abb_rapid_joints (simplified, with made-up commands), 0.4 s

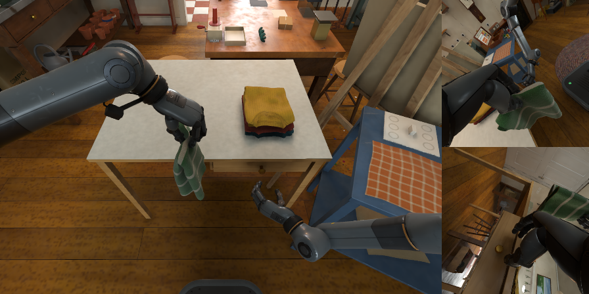R joints 35 57 -104 84 -93 -58 85, 473 -172 692, 96 -8 -27, 11 99 9, 53, tips 17 12 124, 27 82 125, 6 82 124, -16 82 121. L joints 51 67 -42 125 105 -69 -33, 472 79 988, -1 0 -100, 10 99 0, 5, tips 16 -31 124, 24 -53 125, 6 -54 125, -13 -48 121. Torso joints 641. Base. Head 0 52. Camera 149 0 1389, 60 0 -80, 0 -100 0
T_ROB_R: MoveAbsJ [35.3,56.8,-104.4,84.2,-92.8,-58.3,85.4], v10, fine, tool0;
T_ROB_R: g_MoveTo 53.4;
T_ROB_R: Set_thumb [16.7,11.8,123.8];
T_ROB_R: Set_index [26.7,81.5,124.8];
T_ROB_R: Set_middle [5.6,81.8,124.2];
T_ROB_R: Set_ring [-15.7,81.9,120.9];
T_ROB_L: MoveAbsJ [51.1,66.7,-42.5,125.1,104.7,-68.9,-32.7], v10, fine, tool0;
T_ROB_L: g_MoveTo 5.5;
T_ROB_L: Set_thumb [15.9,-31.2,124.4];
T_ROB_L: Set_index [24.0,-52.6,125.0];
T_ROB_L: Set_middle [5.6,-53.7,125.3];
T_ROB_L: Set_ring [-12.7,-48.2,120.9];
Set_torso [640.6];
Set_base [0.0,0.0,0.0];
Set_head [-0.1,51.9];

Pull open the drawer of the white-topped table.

T_ROB_R: MoveAbsJ [37.5,54.9,-105.5,79.9,-96.8,-56.9,85.1], v50, fine, tool0;
T_ROB_R: Set_thumb [16.8,11.6,123.8];
T_ROB_R: Set_index [26.5,81.7,124.8];
T_ROB_R: Set_middle [5.6,82.0,124.3];
T_ROB_R: Set_ring [-15.6,82.1,121.0];
T_ROB_L: g_MoveTo 0.0;
T_ROB_L: Set_thumb [18.9,-54.6,116.6];
T_ROB_L: Set_index [23.0,-40.8,120.1];
T_ROB_L: Set_middle [5.6,-46.0,121.5];
T_ROB_L: Set_ring [-12.6,-48.0,120.5];
Set_base [0.2,0.0,0.0];
Set_head [0.1,51.9];
